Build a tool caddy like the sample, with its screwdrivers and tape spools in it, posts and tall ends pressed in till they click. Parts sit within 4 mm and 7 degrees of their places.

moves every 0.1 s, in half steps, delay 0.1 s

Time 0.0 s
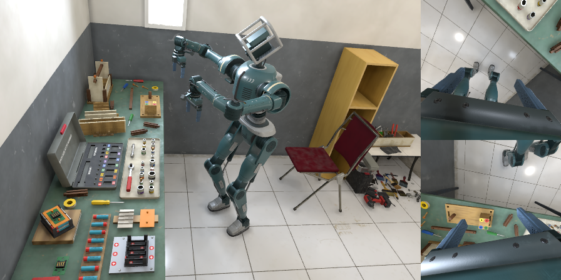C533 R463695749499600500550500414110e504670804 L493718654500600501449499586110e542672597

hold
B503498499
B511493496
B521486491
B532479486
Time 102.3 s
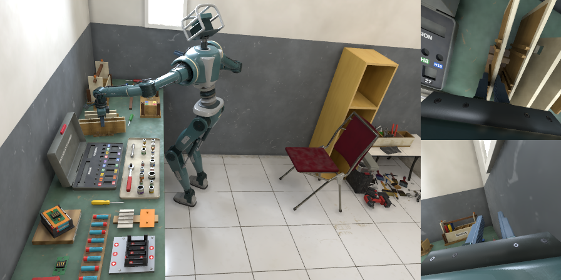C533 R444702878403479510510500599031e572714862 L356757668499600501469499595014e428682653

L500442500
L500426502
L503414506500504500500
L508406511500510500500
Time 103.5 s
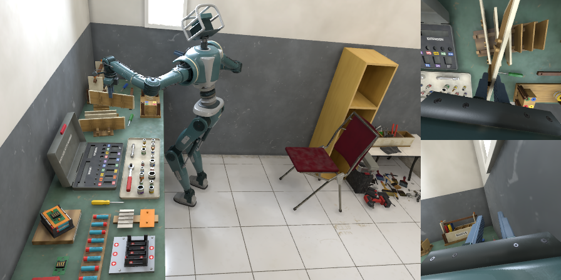C533 R444702878403479510510500599031e572714862 L370713689499600500513500599014e432676650

L559470591502536498500
Re500500500 L557476591502534500500e480488514
L557480591502534500500
L559482593500534500500
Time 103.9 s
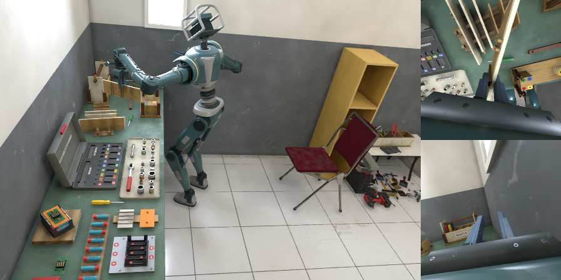C533 R444702878403479510510500599031e572714862 L382707707499600500537500593014e428674652

L562490595500532498500
L560492595502532498500
L559496593502534498500
L559500593502534500500e450484552
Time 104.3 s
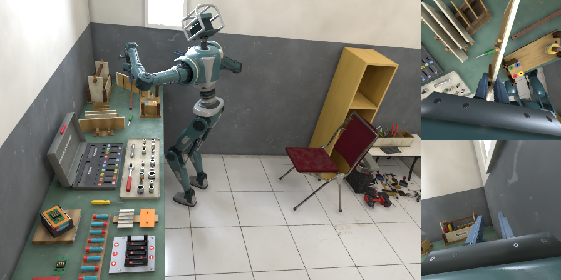C533 R444702878403479510510500599031e572714862 L395705727499600500558500581014e418672661

L562506595500534500500e446482562
L562508595500534500500e444484573
L559514591502536500500e447490581
L557518589502536498500e450494584
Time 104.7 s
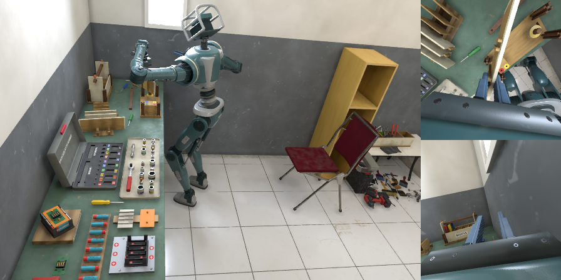C533 R444702878403479510510500599031e572714862 L408706746499600500577501564014e407669675

L554524584502538498500e457496587
L551528578500538500500
L545534571500538500500
L542540562502538500500
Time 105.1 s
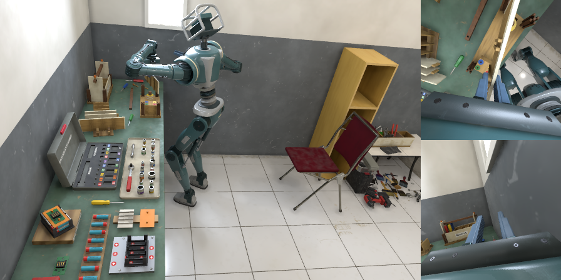C533 R444702878403479510510500599031e572714862 L419712763500600500591501541014e398669694

L534554553502534500500
L528566544502530500500
L517562527500518500500
L506546511500508500500
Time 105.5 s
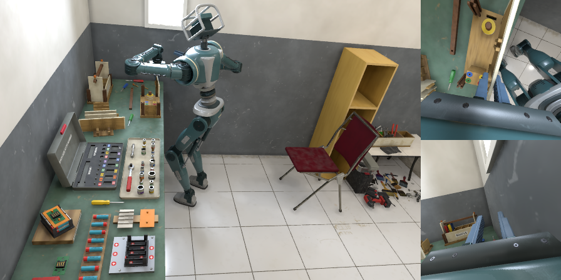C533 R444702878403479510510500599031e572714862 L426724774500600501598500518014e396676706

L500522500
hold
L500500500
hold
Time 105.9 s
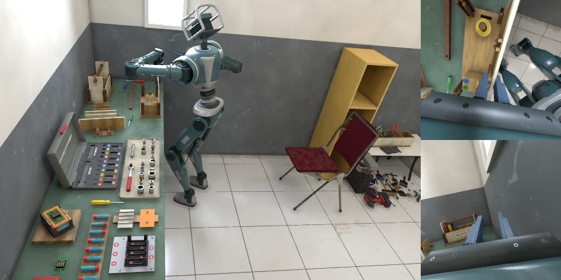C533 R444702878403479510510500599031e572714862 L426728775500600501599500516014e396677705

hold
L500506498
L502514498
L502516500
L500512500500498500500
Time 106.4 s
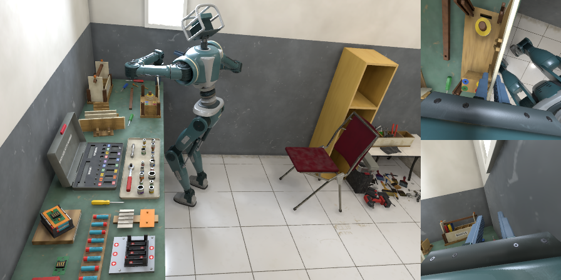C533 R444702878403479510510500599031e572714862 L426730774500600501599500517014e396679705

L500512500
L500518500
L500536500
L500552500
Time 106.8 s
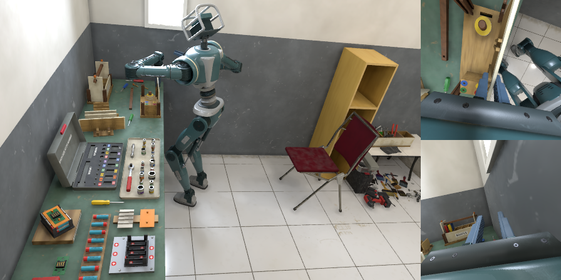C533 R444702878403479510510500599031e572714862 L426735774500600500599500517014e396681705

L500562500e502526498
L500562500
L500562500
L500560500
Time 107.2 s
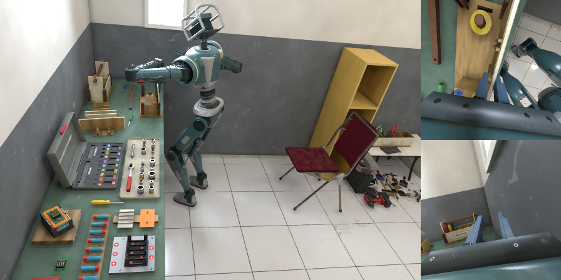C533 R444702878403479510510500599031e572714862 L426748774500600500598500517014e396688705

L500544500
L500524500
L500510500
hold
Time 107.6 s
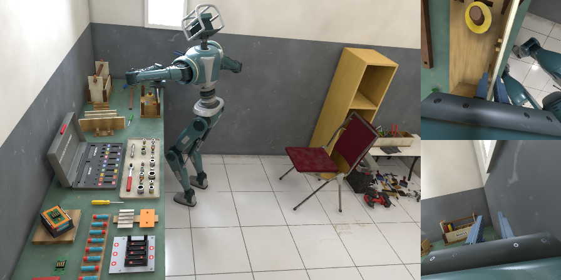C533 R444702878403479510510500599031e572714862 L426755775500600501598500517014e397691705

hold
L500502500500500500510
L500502500500500500508
hold
hold
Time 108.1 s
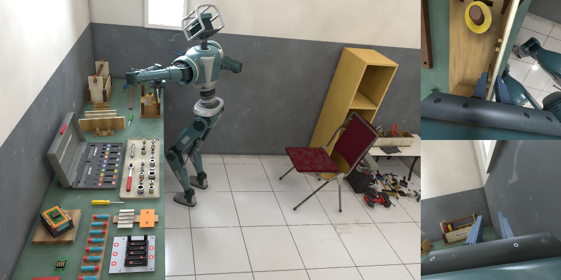C533 R444702878403479510510500599031e572714862 L426755775500600501598500517021e397691705

hold
hold
L500482500
L500462500
L500442500
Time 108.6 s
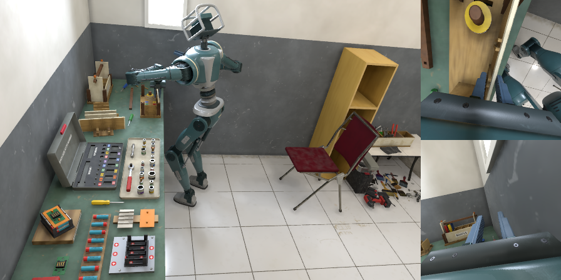C533 R444702878403479510510500599031e572714862 L426752775500600501598500517022e397690705

L497434494500504500503
L481446475500516500500
L465468453500530500500
L452484435500538500500
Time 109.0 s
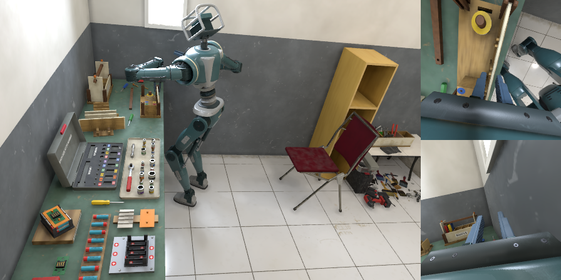C533 R444702878403479510510500599031e572714862 L424741771500600501600500510022e397684698

L446490426498538500500
L439492420498538500500
L436494416500538500500
L433496410500536500500e554484405
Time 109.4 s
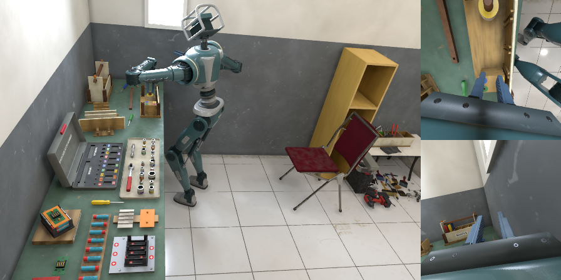C533 R444702878403479510510500599031e572714862 L412739756500600501598500482025e405681678

L433498410498534500500
L431498411498532500500
L433500410498532500500
L433502410500530500500
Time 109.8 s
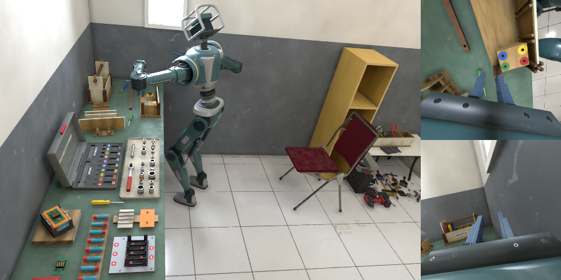C533 R444702878403479510510500599031e572714862 L398738737500600501591500459025e417679662

L433502410500530500500
L433504410498530500500
L433504412498532502500
L433504412500532502500
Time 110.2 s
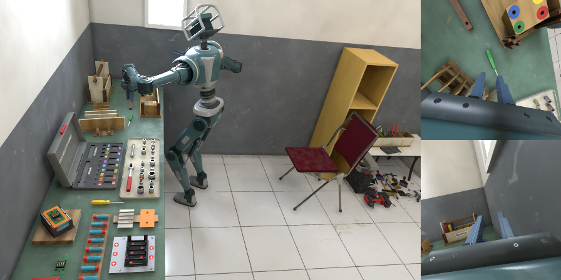C533 R444702878403479510510500599031e572714862 L384739718500600501581500441025e426679654

L433506410500532500500
L433508408498534500500
L433508412498536500500
L434508414498538500500
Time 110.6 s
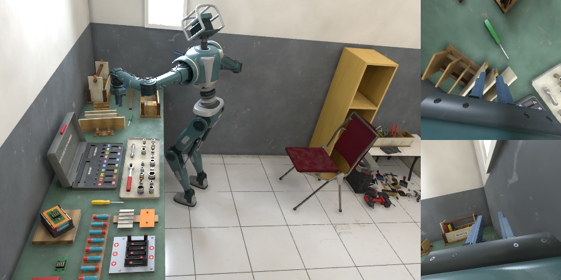C533 R444702878403479510510500599031e572714862 L370740699500600501564501424025e428679652

L439512420500538500500
L447514428500538502500
L453516441500538502500e485498509
L466516457498530502500e485496509
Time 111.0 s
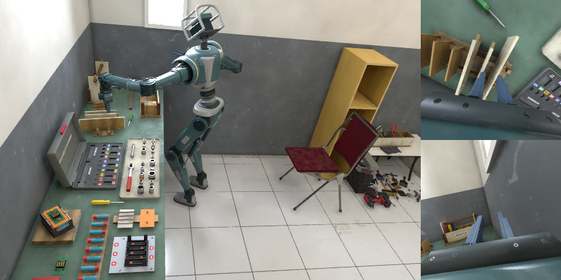C533 R444702878403479510510500599031e572714862 L357743683500600501542501409025e426680654

L477516472498520500500
L490510488
L497504496
hold
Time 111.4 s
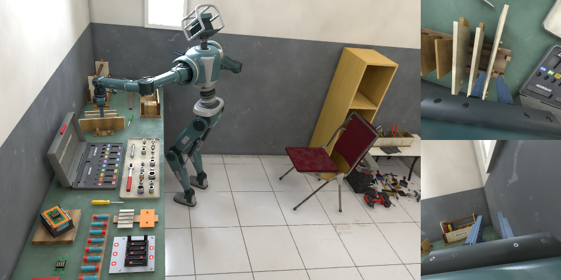C533 R444702878403479510510500599031e572714862 L353745678500600501530501405025e424680655

hold
L500514500
L498528502
L500540502
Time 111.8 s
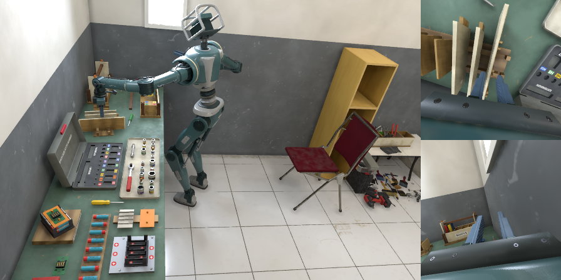C533 R444702878403479510510500599031e572714862 L353747678500600500531500405025e424680655

L500544500
L500542500
L498534502
L500520500
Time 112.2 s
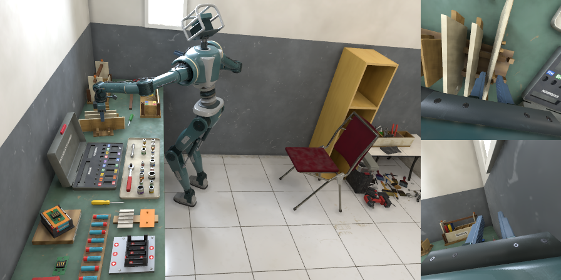C533 R444702878403479510510500599031e572714862 L353756678500600500531500405025e423682656

hold
hold
L500500500500500502476
hold
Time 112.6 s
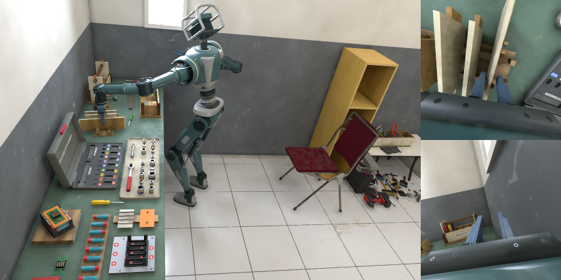C533 R444702878403479510510500599031e572714862 L353757678500600500531501405025e423682656

L500500500
hold
hold
hold
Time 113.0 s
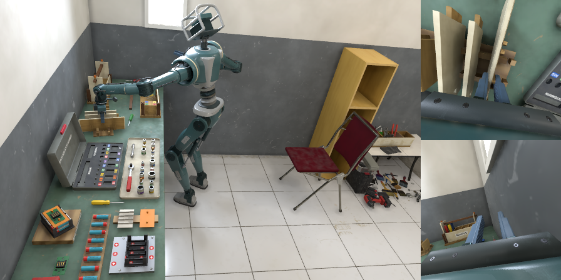C533 R444702878403479510510500599031e572714862 L353757678499600500531501405014e423682656

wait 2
L500480500
L500460500
L500436502
L501418504
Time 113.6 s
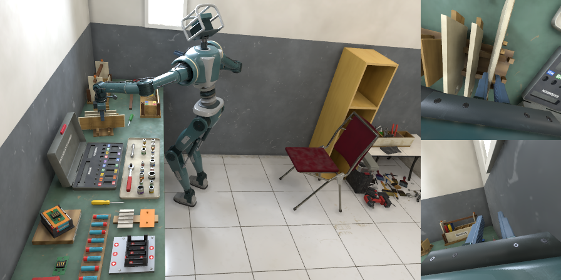C533 R444702878403479510510500599031e572714862 L353750678499600500531501405014e424681655

L506402513500492500500
L513394526500482500500
L522398543500472500500
L528406556500466498500
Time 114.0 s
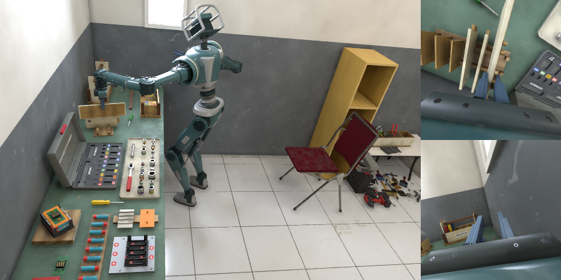C533 R444702878403479510510500599031e572714862 L356729683498600500541501409014e426678654

L535418569500462498500
L539430580502462500500e492484510
L544440588502462500500e486480513
L547450593500462500500
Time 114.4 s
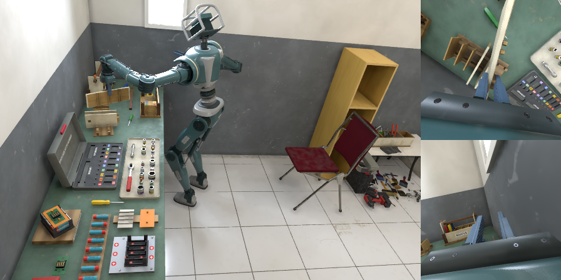C533 R444702878403479510510500599031e572714862 L364714699499600500565501424014e424674655

L550460597500464500500
L551468601502464498500
L551476601502464498500
L551484603500464500500
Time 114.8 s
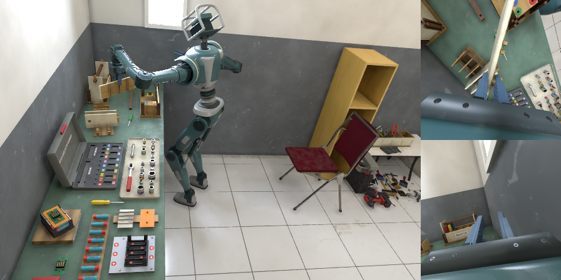C533 R444702878403479510510500599031e572714862 L375707719499600500582501443014e418672661

L553490602500464500500
L553496602502464500500e462482547
L551504603502464500500e460478558
L551512603502462500500
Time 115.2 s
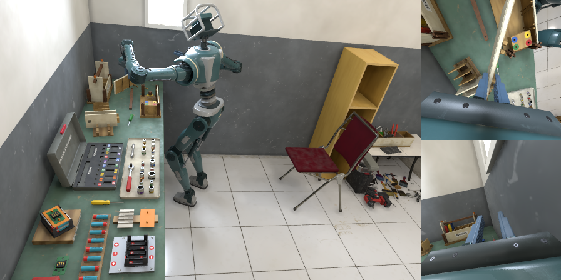C533 R444702878403479510510500599031e572714862 L386706741499600500594501466014e409668671

L550520599502460500500
L549528593500460500500
L543536584500460500500
L538544575502460500500
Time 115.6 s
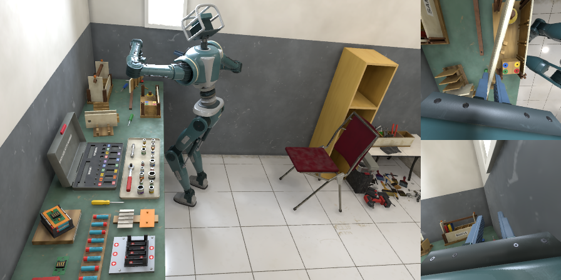C533 R444702878403479510510500599031e572714862 L396712760499600499600501494014e401668686

L529560562502462500500e480512548
L525572548502468500500
L515566528500480500500
L506550509
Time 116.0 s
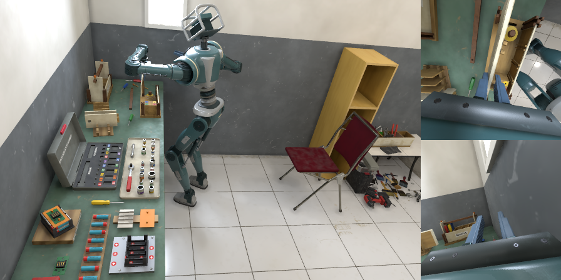C533 R444702878403479510510500599031e572715862 L401725771500600500599500516014e398672695

L500526500
hold
hold
hold
L498506500
